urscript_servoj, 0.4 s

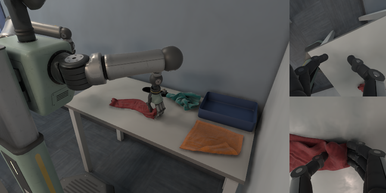R joints 98 49 -123 99 -61 1 -120, 514 -312 20, 1 3 -100, -21 -98 -3, 41, tips 0 -30 145, 23 28 146, 0 28 147, -23 28 147. L joints 114 56 -121 118 -75 6 -61, 457 303 135, 0 0 -100, 86 -51 0, 42, tips 0 31 145, 23 -103 129, 0 -29 147, -23 -103 129. Torso joints 681. Base. Camera -343 -773 726, 73 45 -52, 52 -85 -1
servoj([1.7047, 0.8636, -2.1485, 1.7271, -1.0569, 0.0251, -2.0919]) # right
rq_move(172) # right
set_thumb([0.000, -0.030, 0.145]) # right
set_index([0.023, 0.028, 0.146]) # right
set_middle([0.000, 0.028, 0.147]) # right
set_ring([-0.023, 0.028, 0.147]) # right
servoj([1.9819, 0.9850, -2.1055, 2.0657, -1.3003, 0.1013, -1.0651]) # left
rq_move(170) # left
set_thumb([0.000, 0.031, 0.145]) # left
set_index([0.023, -0.103, 0.129]) # left
set_middle([0.000, -0.029, 0.147]) # left
set_ring([-0.023, -0.103, 0.129]) # left
set_torso([0.681])
set_base([0.000, 0.000, 0.0000])

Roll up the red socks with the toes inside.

servoj([1.6981, 0.8345, -2.1428, 1.7219, -1.0659, 0.0184, -2.0679]) # right
rq_move(205) # right
set_thumb([0.000, -0.022, 0.145]) # right
set_index([0.023, 0.020, 0.147]) # right
set_middle([0.000, 0.019, 0.147]) # right
set_ring([-0.023, 0.020, 0.147]) # right
set_index([0.023, -0.102, 0.129]) # left
set_middle([0.000, -0.029, 0.146]) # left
set_ring([-0.023, -0.102, 0.129]) # left
set_base([0.000, 0.000, 0.0003])
